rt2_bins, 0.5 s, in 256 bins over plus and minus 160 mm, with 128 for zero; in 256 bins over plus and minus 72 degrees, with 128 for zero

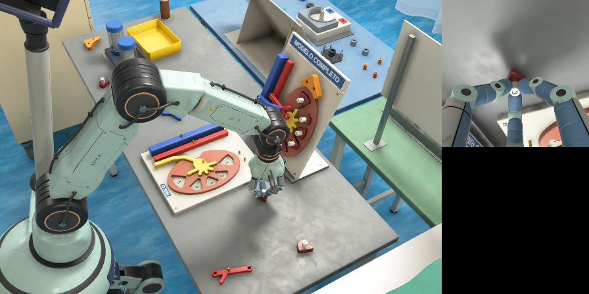R 484 29 35, 0 1 -100, -83 55 1, 8, tips 0 -13 145, 11 6 145, -10 5 146. Base. Camera 194 -767 1104, 14 67 -73, 98 -20 0

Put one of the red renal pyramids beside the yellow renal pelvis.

0 128 128 144 128 128 128 255 128 125 129 132 130 131 124 130 131 128 128 128
